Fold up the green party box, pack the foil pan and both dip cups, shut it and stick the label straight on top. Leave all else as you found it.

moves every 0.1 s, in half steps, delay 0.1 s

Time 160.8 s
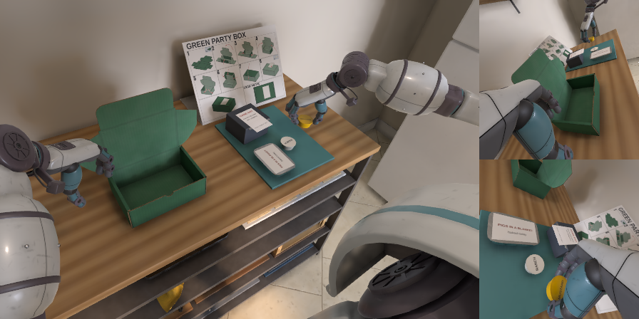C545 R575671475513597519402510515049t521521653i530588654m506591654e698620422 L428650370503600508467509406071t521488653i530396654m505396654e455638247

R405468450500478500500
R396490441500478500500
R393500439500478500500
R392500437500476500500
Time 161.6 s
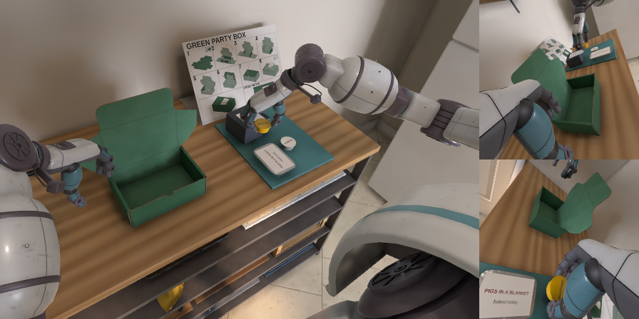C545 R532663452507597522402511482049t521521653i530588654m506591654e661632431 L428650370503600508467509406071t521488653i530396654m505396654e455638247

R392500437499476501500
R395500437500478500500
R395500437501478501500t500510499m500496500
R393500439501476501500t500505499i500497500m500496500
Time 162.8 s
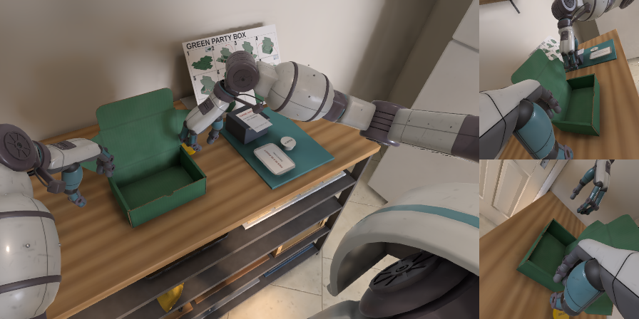C545 R489663426499597523413510452022t522536653i530576655m506580655e618635429 L428650370503600508467509406071t521488653i530396654m505396654e455638247

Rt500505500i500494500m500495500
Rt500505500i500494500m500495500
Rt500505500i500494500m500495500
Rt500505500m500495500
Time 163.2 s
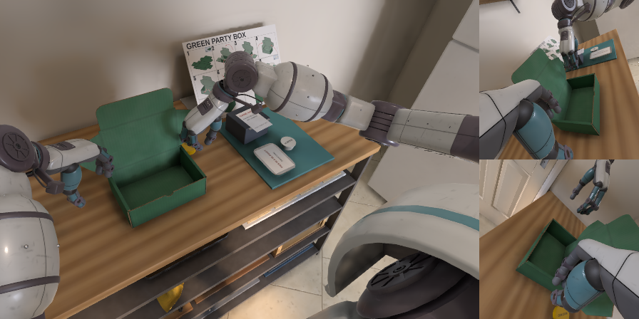C545 R488663426499597523413510452010t522541653i530569655m506574655e617635429 L428650370503600508467509406071t521488653i530396654m505396654e455638247

Rt500505500m500495500
R504500504t499500500i500506500m500501500
R532498524496498499500t500495500i500512501m500506500
R561494546490496499500t500491500i500514500m500510500
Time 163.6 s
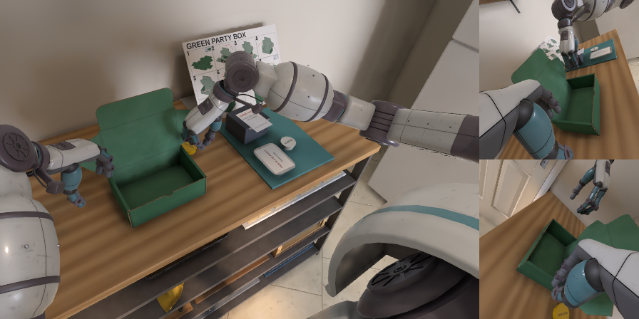C545 R489663427499597523413510452001t522546653i530566655m506569655e618635430 L428650370503600508467509406071t521488653i530396654m505396654e455638247

R573494563487496499500t500489500i500511500m500511500
R567498568484500499500t500489500i500510499m500511500
R555502576483506498500t500489500i500510500m500511500
R540504584481510496500t500489500i500511500m500511500
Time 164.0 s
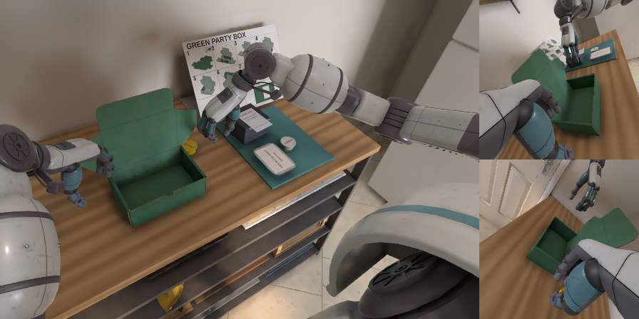C545 R502662438499599514414506450028t521535653i530582655m506582655e630634432 L428650370503600509467509406071t521488653i530396654m505396654e455638247

R509506585480510495500t500488500i500511500m500511500
R479510581480510492500t500488500i500511500m500510500
R453516571481508494500t500489500i500511500m500510500
R438524557486504495500t500489500i500511500m500510500
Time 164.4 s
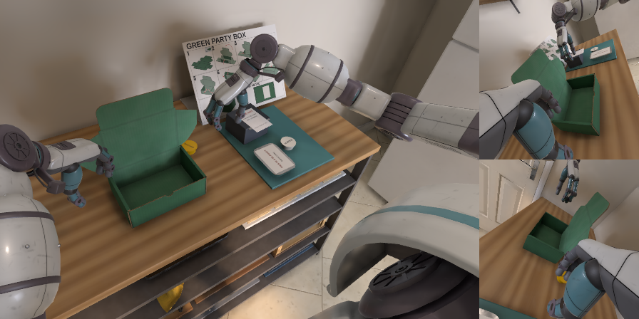C545 R506664456503600499411502455056t521520653i530596655m506596655e627631434 L428650370503600508467509406071t521488653i530396654m505396654e455638247

R430534534493502496500t500489500i500511500m500511500
R427538511t500489500i500510500m500511500
R433536484t500492500i500507500m500508500
R439534462
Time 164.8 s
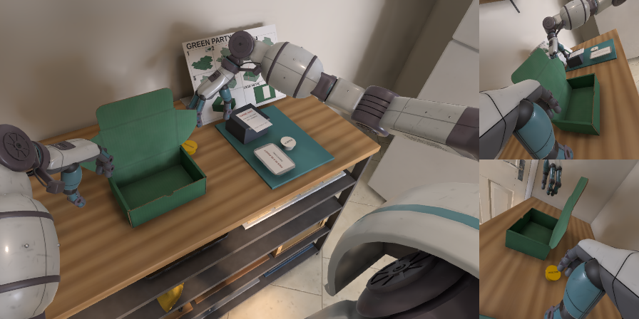C545 R492671464505599490410501457084t521506654i530610655m505610655e608627432 L428650370503600508467509406071t521488653i530396654m505396654e455638247

R445532454504500501500
R449530455504500501500
R459528462e478510485
R471524470e485508489
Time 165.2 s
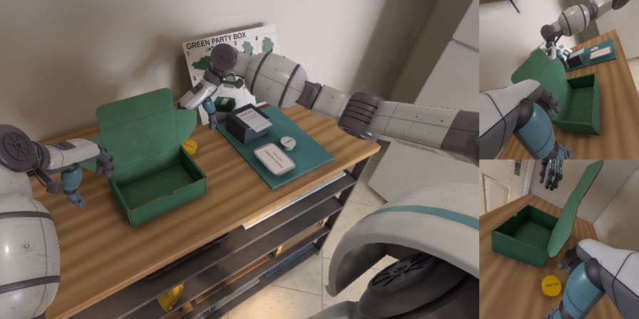C545 R479677456505600492410501457092t521502653i530614655m505614655e598629427 L428650370503600508467509406071t521488653i530396654m505396654e455638247

R485514484e493506493
hold
hold
hold
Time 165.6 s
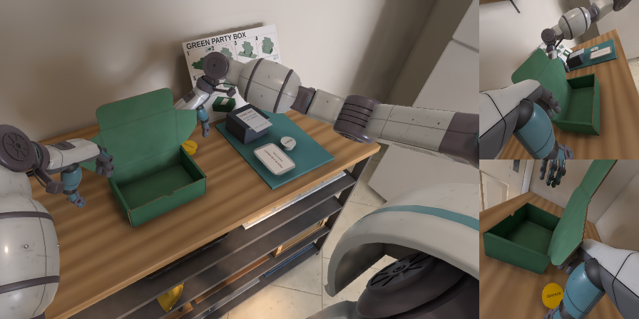C545 R475681451505600493410502457092t521502653i530614655m505614655e596630426 L428650370503600508467509406071t521488653i530396654m505396654e455638247

R500532500m500498500
R500560500t500504500i500497500m500495500
R500558497
R499530499t500504500i500497500m500495500
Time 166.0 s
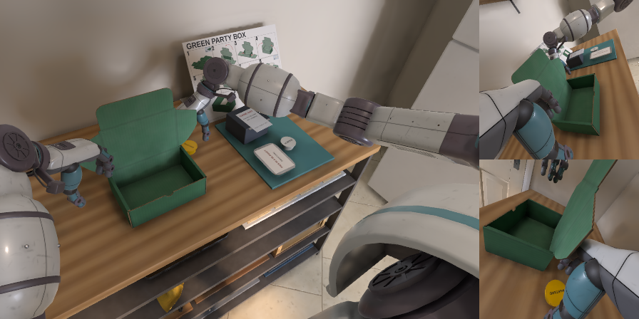C545 R476688451505600492410501457090t521503653i530613655m505612655e596632424 L428650370503600508467509406071t521488653i530396654m505396654e455638247

R500514500t500504500i500497500m500495500
R503510500i500497500m500495500
R500504500t500504500i500497500m500495500
R499500501t500504500i500497500m500495500
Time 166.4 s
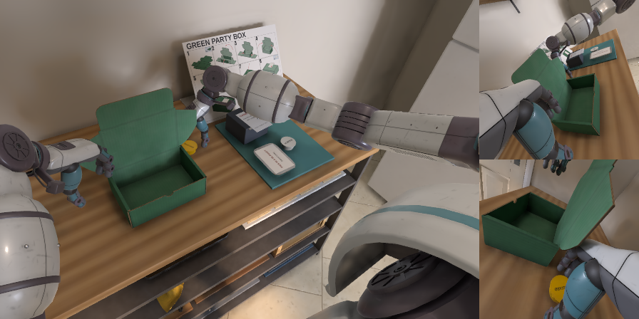C545 R476692451505600492410501457080t521508653i530609655m506605655e595634423 L428650370503600508467509406071t521488653i530396654m505396654e455638247

Ri500497500m500495500
Rt500504500i500497500m500495500
Ri500496500m500494500
Rt500504500m500494500
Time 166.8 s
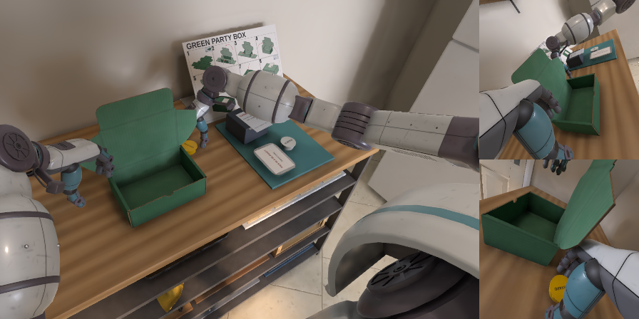C545 R476692451505600492410501457071t521512653i530605655m506599655e595634423 L428650370503600508467509406071t521488653i530396654m505396654e455638247

Rt500504500i500496500m500494500
Rt500504500i500496500m500494500
Rt500504500i500496500m500494500
Rt500504500i500495500m500494500
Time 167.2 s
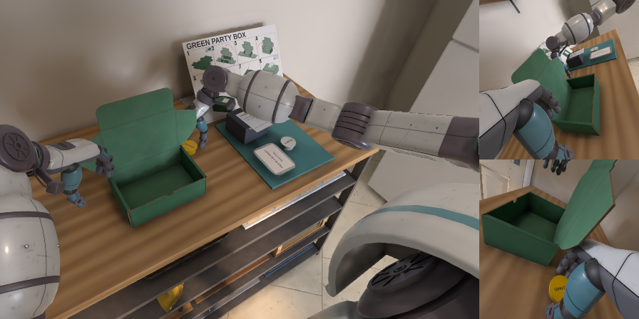C545 R476692451505600492410501457060t521516653i530600655m506592655e595634423 L428650370503600508467509406071t521488653i530396654m505396654e455638247

Rt500504500i500495500m500494500
Rt500499500i500494500m500499500
Ri500494500
Ri500494499
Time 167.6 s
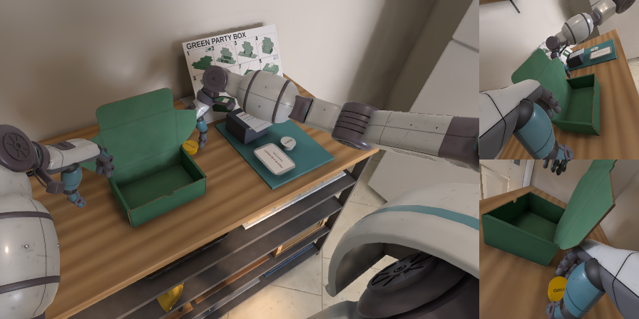C545 R476692451505600493410501457053t522518654i530594655m506587655e595634423 L428650370503600508467509406071t521488653i530396654m505396654e455638247

Ri500494500
Ri500494500
Ri500495500
Ri500494500
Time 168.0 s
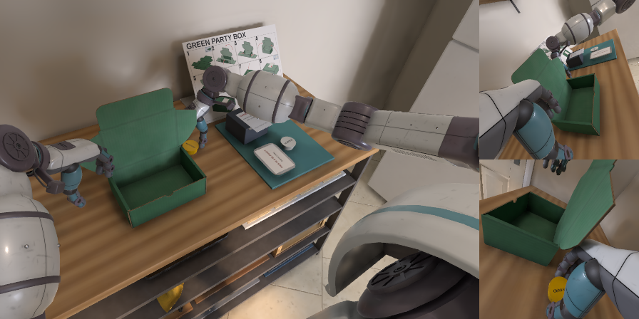C545 R476692451505600492410501457050t521517654i530587655m506587655e595634423 L428650370503600508467509406071t521488653i530396654m505396654e455638247

Rt500506499i500498499m500498499
Rt500511499i500497499m500496499
Rt501514498i500495498m500495498
Rt501512499i500493499m500496499
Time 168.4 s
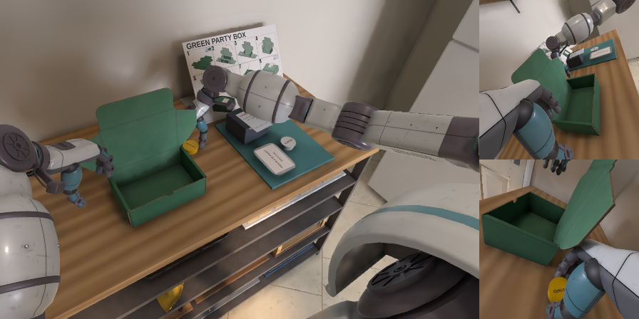C545 R476692451505600492410501457047t521518653i530585655m506587655e595634423 L428650370503600508467509406071t521488653i530396654m505396654e455638247

Rt501512499i500492499m500495499
Ri500492498
hold
hold
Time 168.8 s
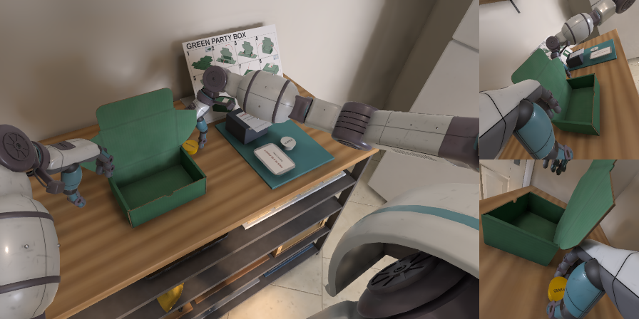C545 R476692451505600492410501457046t521519653i530584655m505586655e595634423 L428650370503600508467509406071t521488653i530396654m505396654e455638247

R501486501
R506470505
R519452518
R533446526
